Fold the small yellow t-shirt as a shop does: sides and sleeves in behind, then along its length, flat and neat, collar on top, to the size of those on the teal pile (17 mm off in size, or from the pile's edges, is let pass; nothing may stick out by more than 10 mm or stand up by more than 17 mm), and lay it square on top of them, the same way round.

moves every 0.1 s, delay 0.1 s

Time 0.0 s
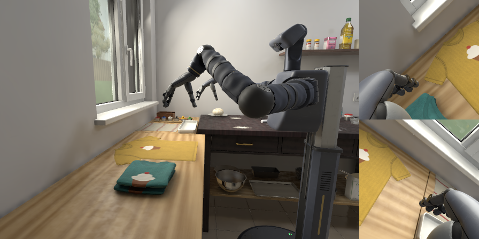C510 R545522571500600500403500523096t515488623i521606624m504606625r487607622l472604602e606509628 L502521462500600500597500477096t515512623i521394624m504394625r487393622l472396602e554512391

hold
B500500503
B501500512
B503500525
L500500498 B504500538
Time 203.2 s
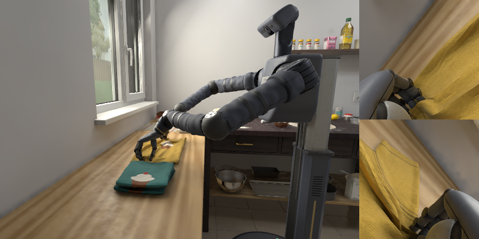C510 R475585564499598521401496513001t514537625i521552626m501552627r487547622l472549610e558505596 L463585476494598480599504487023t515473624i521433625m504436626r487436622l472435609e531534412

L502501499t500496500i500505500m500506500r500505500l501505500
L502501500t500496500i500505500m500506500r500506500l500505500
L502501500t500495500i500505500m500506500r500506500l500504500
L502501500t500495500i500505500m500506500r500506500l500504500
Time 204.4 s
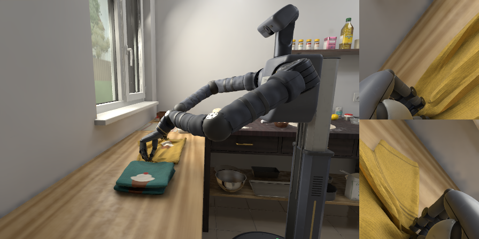C510 R475585564499598521401496513001t514537625i521552626m501552627r487547622l472549610e558505596 L465585475494598480599504487001t514464626i522448626m504449627r487453622l472451609e532534411

Lt506457477i497522489m501515492
hold
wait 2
R501503500500499499500 L500502501500499499500
R502502500 L500501500
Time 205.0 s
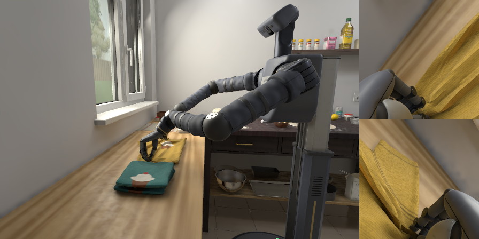C510 R475585564499598521401496513001t514537625i521552626m501552627r487547622l472549610e558505596 L465585475494598480599504487000t515462625i522447626m505449627r487453622l472451609e532534411

R503500500500499498500 L500500500501499498500
R503499500500500497500 L501499500501500498500
R503497500500500497500 L501497500500501497500
R504494500500501496500e499492500 L501496499500501496500
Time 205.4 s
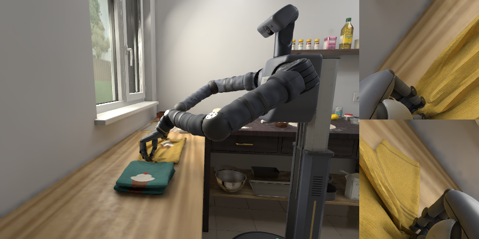C510 R476585564502598521401499512001t514537625i521552626m501552627r487547622l472549610e558504597 L465585475496598480599501488000t515462625i522447626m505449627r487453622l472451609e531534411

R505492500500501495500e499490500 L502494499500501496500
R506491499501501495500e498491499 L503493498500501495500
R507490499501501495500 L503492498500501494500
R508489500500501494500 L503492498500501494500
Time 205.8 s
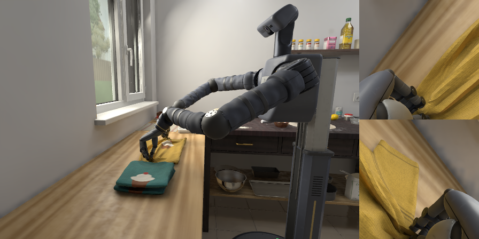C510 R479581564509597521401506514001t514537625i521552626m501552627r487547622l472549610e558501597 L467582475503598480599494486000t515462625i522447626m505449627r487453622l472451609e530532411

R508488501500502493500 L503492498500502494500
R509488500500502493500 L504492498500502494500
R509488499501502493500 L505492498501502493500
R510488500501502493500 L505492498501502493500
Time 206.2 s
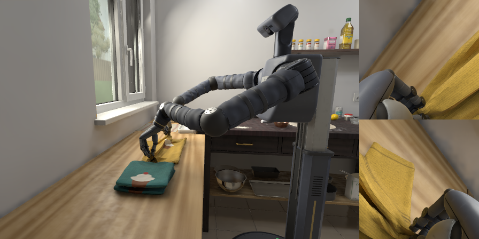C510 R483576564519596521403515516001t514537625i521552626m501552627r487547622l472549610e558497597 L468579474511597480598485484000t515462625i522447626m505449627r487453622l472451609e530529410

R510488500500501493500 L505492497500502493500
R510488500500501494500 L505492497500501493500
R510488500500502494500 L505492498500501494500
R510488500500502493500 L505492498500502494500
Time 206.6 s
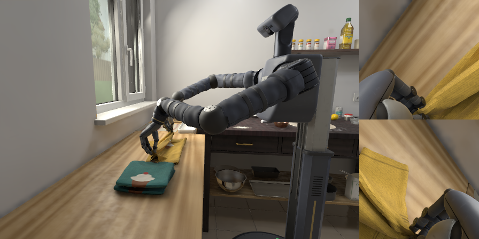C510 R488571564528594521405525518001t514536625i521552626m501552627r487547622l472549610e558494597 L471575473521596480595475482000t515462625i522447626m505449627r487453622l472451609e529527410

R510488500500502493500 L506493498500502494500
R511489499501502494500 L506493498500502494500
R511489499501502494500e501490500 L506493498500502494500
R510488500501502495500 L505493497501502495500e498494497
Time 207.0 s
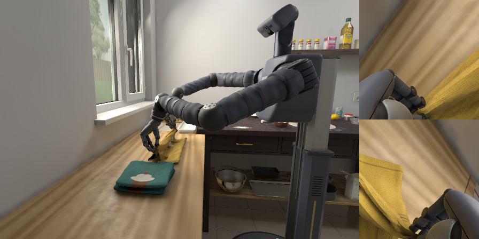C510 R492566563537590520408533521001t514536625i521552626m501552627r487547622l472549610e558491597 L474572472529594480592467479000t516462625i522447626m505449627r487453622l472451609e528526410

R510488500501502495500 L505494497501501495500
R511488499500502495500 L505493498501502495500
R511488499501502495500 L506494499501502495500
R510487499501502495500 L505494499501502496500
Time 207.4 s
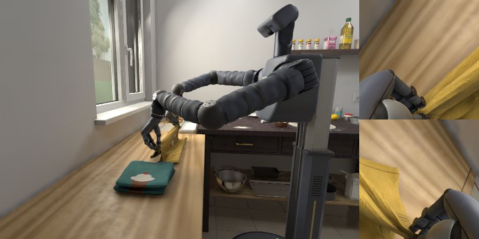C510 R497561563544587520411540524000t514536625i521552626m501552627r487547622l472549610e559488597 L476569471535591480589461475000t516462625i522447626m505449627r487453622l472451609e527524409

R510487498501502496500 L505494499501502496500
R511488497501502496500 L506494499501502496500
R511487498501502496500 L506494500501502496500
R511487498501502496500 L505494500501502497500
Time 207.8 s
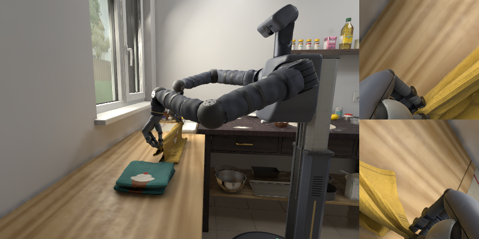C510 R502555562550584520415544527000t514536625i521552626m501552627r487547622l472549610e559485598 L479567471540590480585456472000t516462625i522447626m505449627r487453622l472451609e527523409

R510488498502502496500 L505494500501502497500
R510489498502502497500 L505495500501502497500
R508489498501502498500 L505496500501502497500
R508490498501502498500 L504496500501502498500
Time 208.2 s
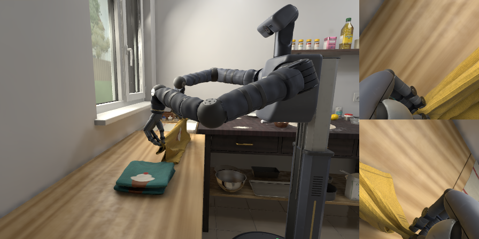C510 R506550561554581520418548531000t514536625i521552626m501552627r487547622l472549610e560483598 L481564471543588480582453469000t516462625i522447626m505449627r487453622l472451609e527523409

R507492498501501498500 L503496500501501498500
R506493499501501498500 L503497500501501498500
R504494499501501498500 L502498500501501499500
R503495499 L502499500
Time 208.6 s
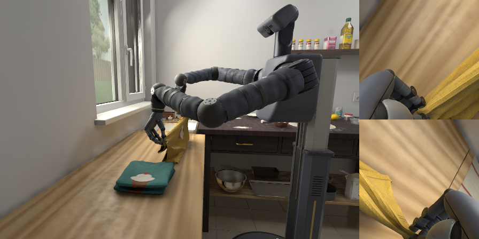C510 R509546561557580520420549533000t514536625i521552626m501551627r487547622l472549610e560482598 L482563471545587481581451467000t516462625i522447626m505449627r487453622l472451609e527523408

R502497499 L502499500
R502498500 L501499500500501499500
hold
hold
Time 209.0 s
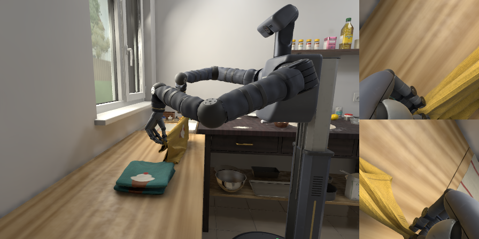C510 R510545560558579520420550534000t514536625i521552626m501551627r487547622l472549610e560481598 L483562471546587481580450466000t516462625i522447626m505449627r487453622l472451609e527523408

hold
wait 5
L501499500
R501499500 L501498500
R502497500 L502497499500499500500
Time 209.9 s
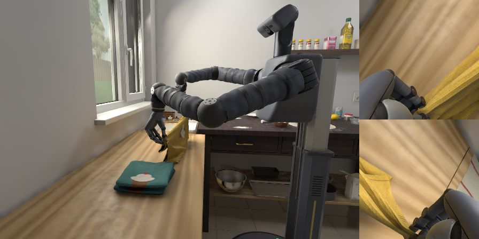C510 R510545560558579520420550534000t514536625i521552626m501551627r487547622l472549610e560481598 L483562471546587480580450466000t516462625i522447626m505449627r487453622l472451609e527522408

R502496500 L502495499
R502495500 L503493499
R502493500 L504492499500500501500
R503492500499499500500 L506490499499499501500
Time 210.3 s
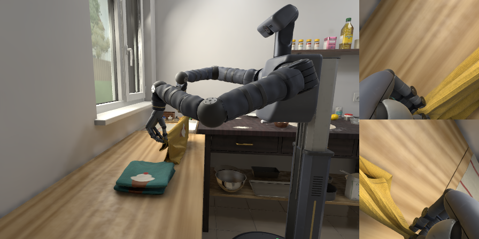C510 R511544560558579520420550534000t514536625i521552626m501551627r487547622l472549610e561481598 L484560471546587481580451466000t516462625i522447626m505449627r487453622l472451609e527522407

R504491500499499501500 L506488498
R505489501499499501500 L507486498499499500500
R506488501 L508485498499499500500
R506488500499499500500 L509483499499499501500
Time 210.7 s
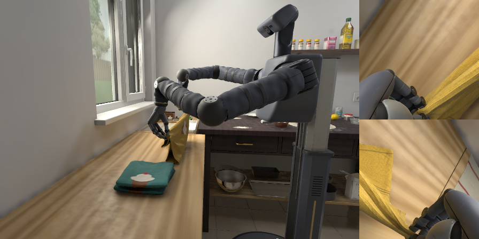C510 R512539561556580520419549532000t514536625i521552626m501551627r487547622l472549610e563479600 L487555470545587480581451468000t516462625i522447626m505449627r487453622l472451609e527520406

R507486499499498500500e507492504 L510482498499499501500e498486493
R507485500499498501500e508491504 L511481498499499500500e497480491
R508485500499499501500 L512481497498498500500e497478491
R508486500498499500500 L512481498e498479491
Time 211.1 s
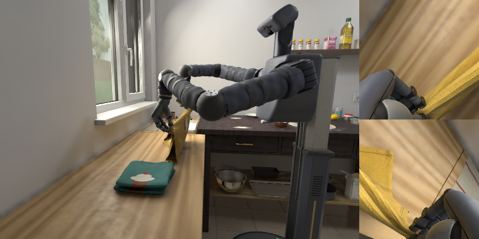C510 R515534560555581520418549529000t514536625i521552626m501551627r487547622l472549610e566476602 L491547469544587480582451471000t516462625i522447626m505449627r487453622l472451609e526513403

R508486500498499500500 L512481498499499501500e498477492
R508486500499499501500 L512481498499499501500e499478492
R508486499499498501500 L512481498498498501500e499478494
R509486499 L513481497e500476493
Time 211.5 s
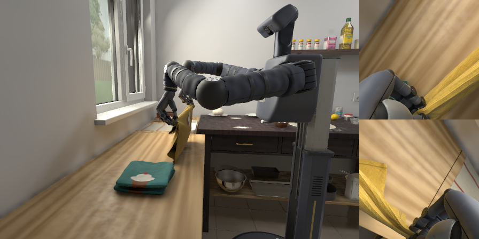C510 R519528560554582519417548527000t514536625i521552626m501551627r487547622l472549610e569474604 L496539469543588479584452473000t516462625i522447626m505449627r487453622l472451609e525503399

R509485500499499500500 L513481498499499500500e500476495
R509486500498499501500 L513481498499499500500e501476494
R509486500498498501500e505499503 L513481498499498501500e502476495
R510486499e507495504 L514481498498498501500e503475495
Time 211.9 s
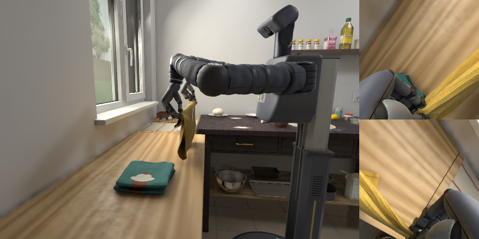C510 R522522560552583518415548524000t515536625i521552626m501551627r487547622l472549610e572473605 L502531468543588478585452476000t516462625i522447626m505449627r487453622l472451609e526493396

R510487499499499500500 L514482498e503474497
R510486499499499501500 L514481497499499500500e504475497
R511486499499498501500 L515481497499499501500e505475497
R511486499499498501500 L515481498499499501500e506474497
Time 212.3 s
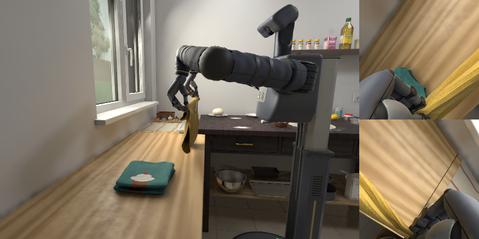C510 R527516559551584518414547521000t515536625i521552626m501551627r487547622l472549610e576471607 L508523467542588477586453479000t516462625i522447626m505449627r487453622l472451609e528482394

R511486499498499501500 L516481498498499501500e507474496
R512486499498499500500 L516481498498498500500e507475498
R512486500499499500500 L516481498499498500500e507479498
R512486499499498501500 L516481498499499501500e508479498
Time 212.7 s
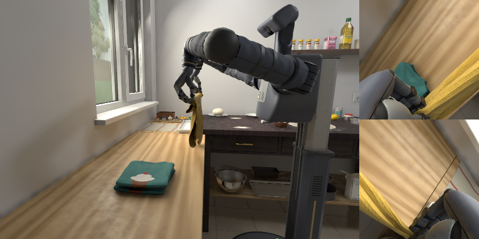C510 R531510559550585517413547518000t515536625i521552626m501551627r487547622l472549610e579469608 L515515466542588476587454482000t516462625i522447626m505449627r487453622l472451609e531472393

R512486498e511492503 L517481497498499501500e508478499
R513485498498499501500e513488502 L517481497e508479499
R513486499498499501500e513491503 L517481498499499500500e510479499
R512488499 L516483498499498501500e511479499
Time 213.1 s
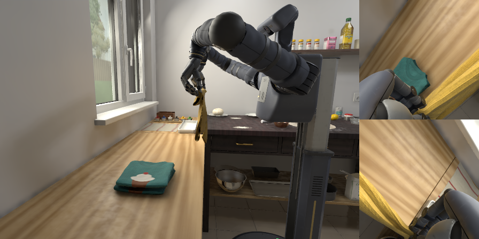C510 R537504558548587516412545516000t515537625i521552626m501551627r487547622l472549610e584465610 L522507465541588475588455484000t516462625i522447626m505449627r487453622l472451609e534462393

R511489499499499500500 L515484498498499501500e510481500
R510490499499498500500 L513486498498499500500e510481500
R509491499 L511488499499499500500e511481500
R508492499499499500500 L510489499e509486499
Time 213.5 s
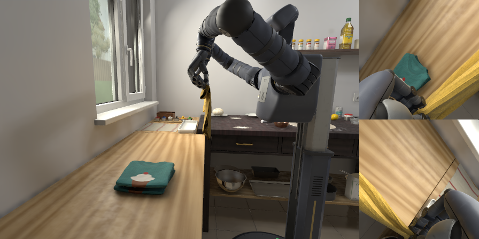C510 R541499558547587516412545513000t515537625i521552626m501551627r487547622l472549610e587464610 L528500464540588474589455487000t516462625i522447626m505449627r487453622l472451609e539454392

R507493499 L509491498499499501500
R505494500499500501500 L507493499
R504496500e506496500 L506494499
R503497500e506494499 L504496500
